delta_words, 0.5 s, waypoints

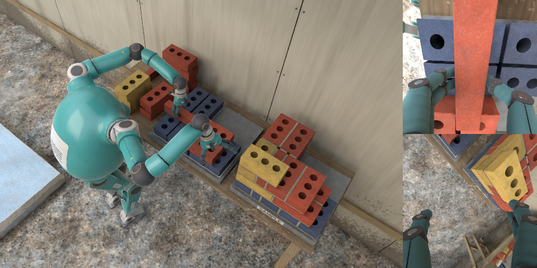R 119 1238 800, 36 93 -3, 91 -35 23, 126, tips 0 -75 146, 12 74 147, -12 74 147. L -68 1504 1270, -1 100 0, 61 1 80, 40, tips 0 30 145, 12 -27 147, -12 -27 147. Base. Camera 1704, 3 80 59, 100 -4 0

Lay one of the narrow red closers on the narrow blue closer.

R left 1 up 1 L down 39 tipaway 0 close 15t500467486i500526491m500526491 B500500500
